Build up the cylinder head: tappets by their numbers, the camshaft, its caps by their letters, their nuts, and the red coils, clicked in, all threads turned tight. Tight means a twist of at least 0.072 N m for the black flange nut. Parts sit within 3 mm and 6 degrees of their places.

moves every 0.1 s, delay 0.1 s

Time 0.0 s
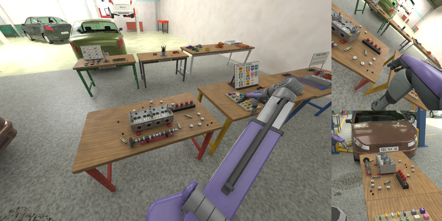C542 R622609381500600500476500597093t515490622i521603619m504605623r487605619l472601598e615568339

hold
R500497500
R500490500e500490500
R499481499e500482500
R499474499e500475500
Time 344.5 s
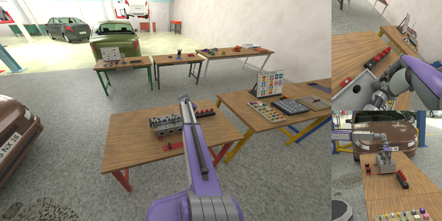C542 R557676447500600501592500539005t514537622i524558622m506556622r492529565l483531557e533625407

Rt505511496i498493498m500497499
hold
Rt505513495i498491497m499496498
Rt505517493i498489497m499493497
Rt503509497i499494499m500497499r500500499
R501499499500498500500t500499500i500501500m501501500r500500499l500500499
R501499500500497500500r499500500l499500500
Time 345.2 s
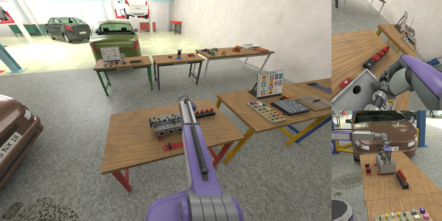C542 R557676447500600501593500538005t514537622i524558622m506556623r492529565l483531557e533625407

R500499499500496501500t500499500i500501500m500502500r499500500l500500501
R500499499500489500500i500501500r500500501l500500501
R500499499500476500500t501499500i500502500m500502500r501500500l501500500
R500499499500463500500t501495499i499505500m500505500r501500500l501500501
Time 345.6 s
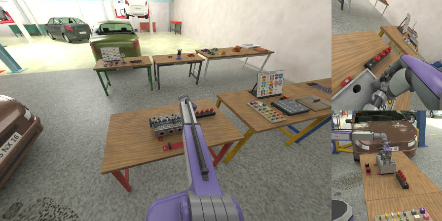C542 R557676447500600500589500545008t514536622i524560622m506558623r492529565l482531557e534625406

R501499499500456500500t501493500i499507500m500508500r500501506l500500506
R501499499501453500500m500508500r499501507l500500505
R501499499501452500500i500502500m500504500r499501505l500501509
R501498499501452501500t500499500r499502507l500501507
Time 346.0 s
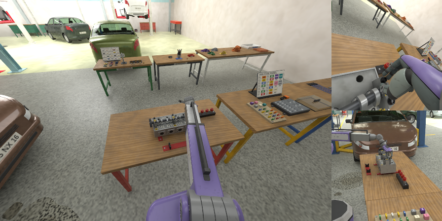C542 R557676447500600499552501585021t515530622i523567623m506565623r492529570l483531561e544625396

R501498499501452501500r500501503l500501504
R501498500501453501500r500501503l500501502
R501499500501452500500r500500502l500501502
R501499500501452500500
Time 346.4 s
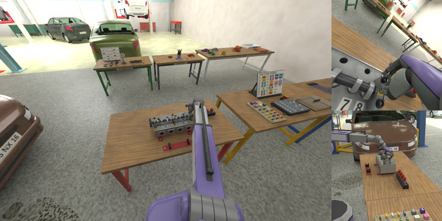C542 R557676447500600500482500598022t515529622i524567622m506566623r492531576l482532567e562625396

R500499500500452501500l500501502
R500499499500462501500l500500502
R500499499500479501500
hold
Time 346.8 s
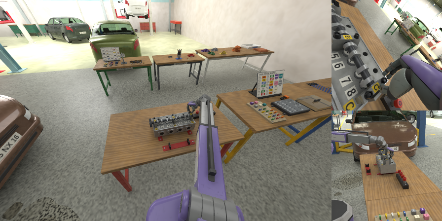C542 R557676447501600501431500573022t515529622i524567622m506566623r492531578l482532569e572625405

Rl500500501
Rl500500501
hold
hold
R499488499t500495500i500504500m500505500
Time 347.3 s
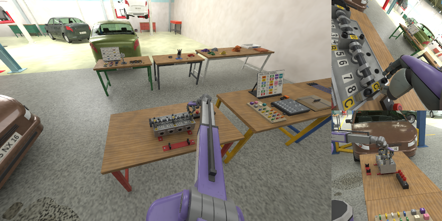C542 R557676447500600500430500571022t515529622i524567622m506566623r492531578l482532570e572625405

R497478498t500492500i500508500m500508500
R490477495t500489500i500511500m500511500
R485486493t500489500i500511500m500511500
R487494494t500491500i500508500m500508500
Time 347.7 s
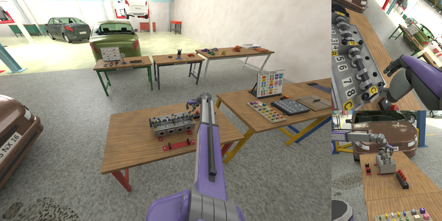C542 R554670446500600500430500571040t515520622i524576623m506575623r492531578l482532570e571620404

Rm500505500
hold
R501499499
hold
B500498500
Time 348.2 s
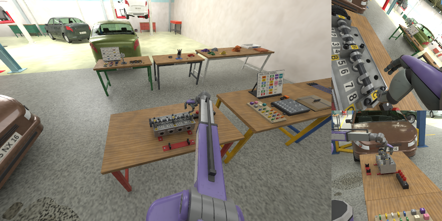C542 R552669445500600500430500571053t515513622i524581623m506582623r492531578l482532570e568619403

R500499499 B502492500
B504483500
B506474500
B507466500
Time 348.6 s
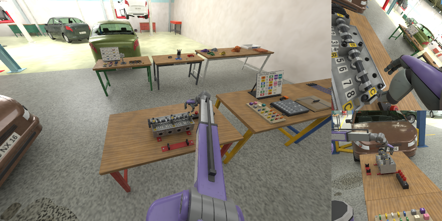C542 R552669445500600500430500571053t515513622i524581623m506582623r492531578l482532570e569618403

B509458500
B511450501
B512444501
B513439500
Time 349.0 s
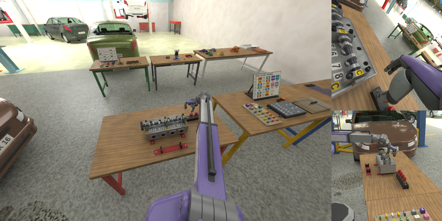C542 R552669445500600500430500571053t515513622i524581623m506582623r492531578l482532570e566618402

B514435500
B515432500
B515429500
B515428500
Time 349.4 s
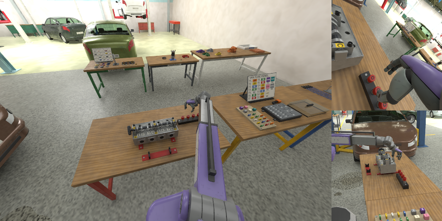C542 R552669445500600500430500571053t515513622i524581623m506582623r492531578l482532570e565618401

B515430501
B515431501
B514435500
B513439500
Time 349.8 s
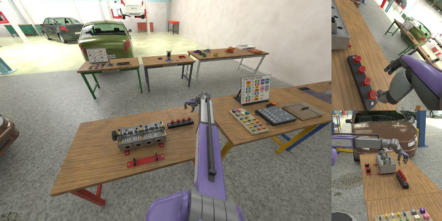C542 R552669445500600500430500571053t515513622i524581623m506582623r492531578l482532570e565619401

B512443500
B511449500
B509457500
B508465500
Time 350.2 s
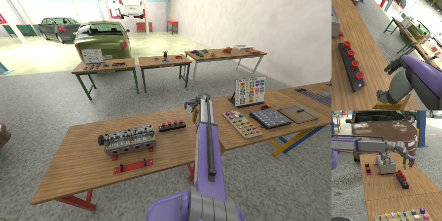C542 R552669445500600500430500571053t515513622i524581623m506582623r492531578l482532570e567619403

B506473500
B504482500
B502491500
hold
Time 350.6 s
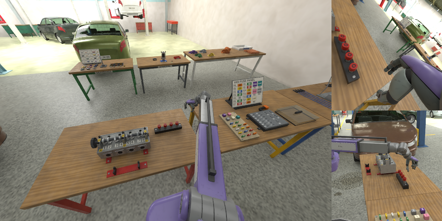C542 R552669445500600500430500571053t515513622i524581623m506582623r492531578l482532570e567619403

hold
hold
hold
R495499497
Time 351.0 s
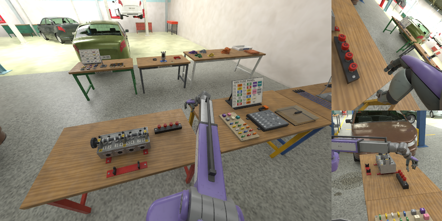C542 R552669445500600500430500571053t515513622i524581623m506582623r492531578l482532570e568619403

R488500494
R479510489
R473522486
R468531484500501500500
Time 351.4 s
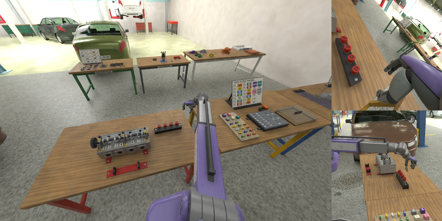C542 R546672442500600500430500571053t515513622i524581623m506582623r492531578l482532570e564620401

R466533483
R464534482
R467533483
R473529486
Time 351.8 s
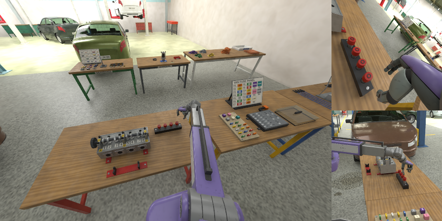C542 R531687435500600500430500572053t515513622i524582623m506582623r492531578l482532570e550634393

R480522490
R490512494
R497504498500501500500
R500500499
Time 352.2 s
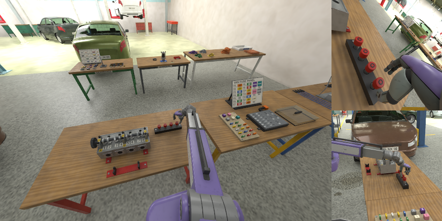C542 R526693433500600500431500572053t515513622i524581623m506582623r492531578l482532570e545639390

hold
hold
R501508500t500503500i500495500m500497500
R501517500500499501500t500506500i500491500m500493500
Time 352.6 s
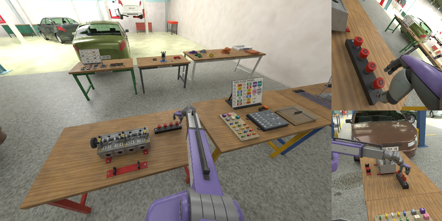C542 R525694433500600500431500572053t515513622i524581623m506582623r492531578l482532570e545639390

R500519500t500509500i500488500m500490500
R500515500t500509500i500488500m500489500
R500509499t500507500i500490500m500489500
Rt500505500i500491500m500489500
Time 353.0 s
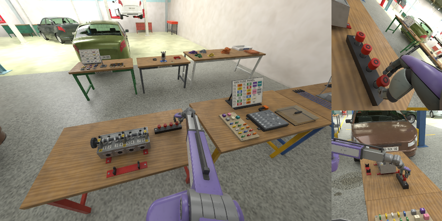C542 R525701433499600500430500572032t515522622i524568623m506571623r492531578l482532570e545645391

Rt500506500i500496500m500495500
Rt501505499i500498500m500498499
Rt502519494i498492498m499492496r500499497l501500498
R501500500t504531486i497484495m499484492r500499496l501499496
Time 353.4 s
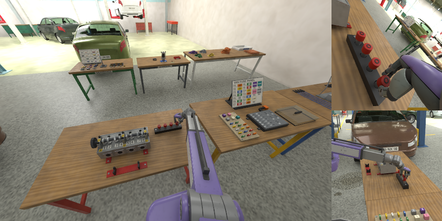C542 R525701433499600500430500572025t515525622i524565623m506566623r492531578l482532570e545646391

Rt504534484i497481494m499482492r500499496l502499496
Rt504535484i497480494m499480491r500499496l502499496
Ri497479493r500499496l502500496
Rr500499496l501499496
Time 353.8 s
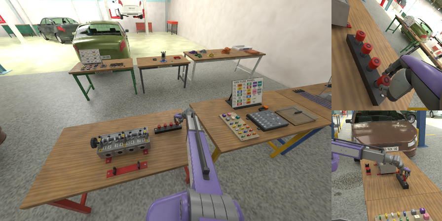C542 R526701433499600500430500572023t516527621i523565623m505565623r492530574l483531565e546646391

Rt503534484i498478493r500499496l501499496
R501491499r500499496l500499496
R501476499
R498460499i496480494r500499496
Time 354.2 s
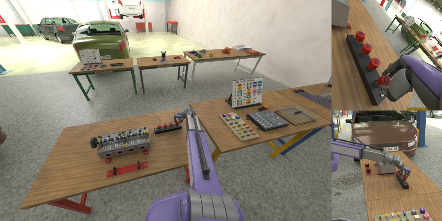C542 R526698433499600500430500572022t515526622i525563623m505564622r492528569l484530559e546643390

R495449498
R486447494500498500500r500500496l500501499
R474453490500495500500
R462462487500493500500
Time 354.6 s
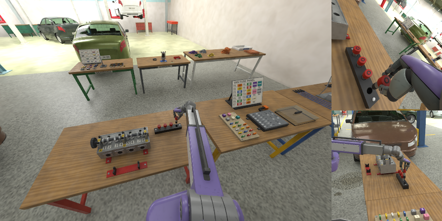C542 R520678431500600500428500570022t515526622i523563623m504564622r492528566l483530557e541626389

R453471485500492500500
R448479483500491500500
R445486481499491500500
R445491481499491501500t503535484r500501498l501500500
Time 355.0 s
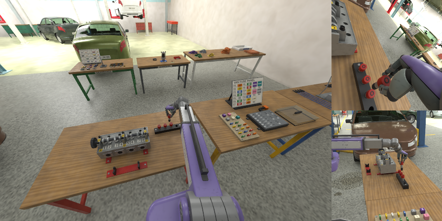C542 R500669425501600500421501561022t515526622i523564623m504564622r492528565l483531557e526618385

R445494481500490501500
R445495482500490501500
R445496482500490501500
R444497481500491501500
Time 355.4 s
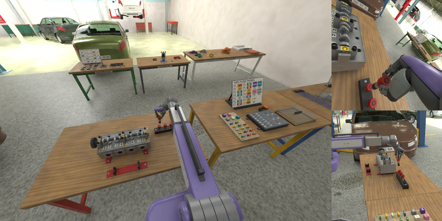C542 R480667419500600500414501551022t515526622i523563623m504564623r492529565l484531556e513617383

R445498481500491501500
R445497481500491501500
R445497482500490501500
R445497482500490500500t502535484r499500498
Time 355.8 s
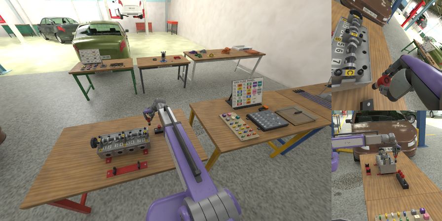C542 R458667411500600500408500540022t515526622i523563623m504564623r492529565l484531556e495617380

R446497482500490500500
R446497481500491501500
R446497481500491501500
R445497481500491501500
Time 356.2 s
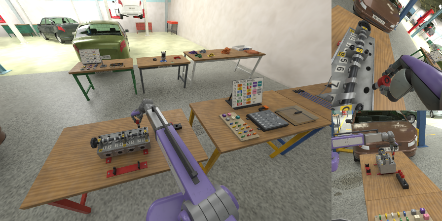C542 R433666403501600500403501526022t513527622i523563623m504565623r492529564l483531556e472616377

R445496482500490501500
R446496482500490501500
R445497482500490501500
R446497481500491501500
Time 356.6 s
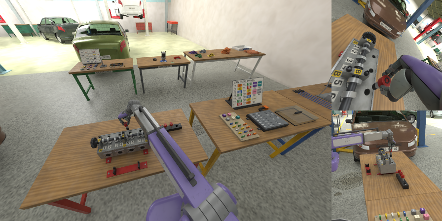C542 R410666396501600500401501512022t512527622i523563623m504565623r492529564l483531556e453615376

R446497481500491501500
R446498481500491501500
R446501482500491501500
R453505484500492501500
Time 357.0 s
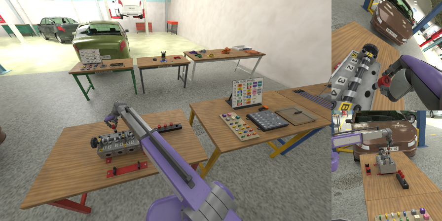C542 R391665390501600500400501501022t512527622i523563623m504565623r492529564l483531556e438615374

R464510488500494501500
R479510492500496501500
R492506496t505534484i498480493m501480491l500500501
hold
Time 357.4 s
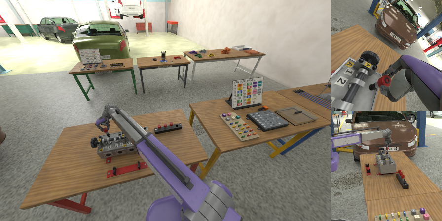C542 R377669386500600500400500493022t512527622i523563623m504565623r492529564l483531556e423618373

hold
hold
Rt507535484
hold
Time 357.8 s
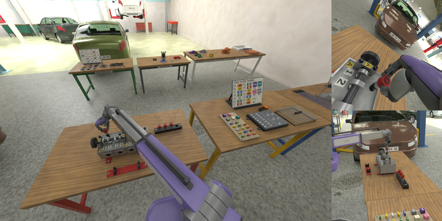C542 R377670386500600500400500493022t511526621i525561622m507565623r492529564l483531556e423619373

R502498500
R502497500t508536484
hold
hold
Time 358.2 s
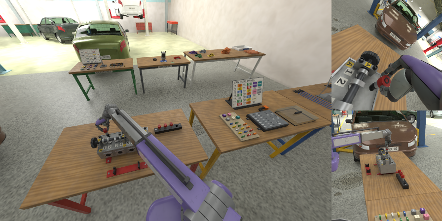C542 R377669386500600500400500493022t513526622i525562623m507565623r492529564l483531556e423619373

hold
R500505500501500499500
R499512500502500498500
R500518500502500498500t508536483i495481493m498481491
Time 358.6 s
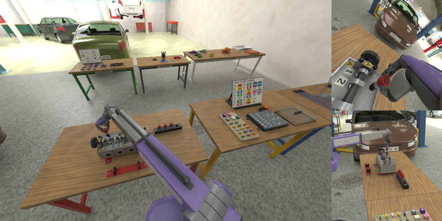C542 R377672386501600501400501493022t513526622i525562623m507565623r492529564l483531556e422621373

R501520500
R501524500
R501527499
R502525499
